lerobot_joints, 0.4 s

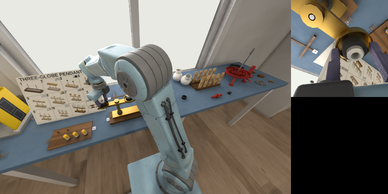R joints -38 20 -9 94 -19 79 133, 474 253 1033, 0 0 -100, -80 61 0, 48. Torso joints 437. Base. Camera 18 158 1429, 69 -23 -69, -32 -95 0
{"j1.pos": -38.3, "j2.pos": 19.8, "j3.pos": -9.2, "j4.pos": 93.6, "j5.pos": -18.9, "j6.pos": 79.1, "j7.pos": 133.0, "grip.pos": 66, "t1.pos": 436.6, "forward.pos": 0.0, "left.pos": 0.0, "turn_left.pos": 0.0}

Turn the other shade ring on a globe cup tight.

{"j1.pos": -32.5, "j2.pos": 21.5, "j3.pos": 0.8, "j4.pos": 90.7, "j5.pos": -23.2, "j6.pos": 80.5, "j7.pos": 87.3, "grip.pos": 66, "t1.pos": 436.6, "forward.pos": 0.0, "left.pos": -0.1, "turn_left.pos": 0.0}
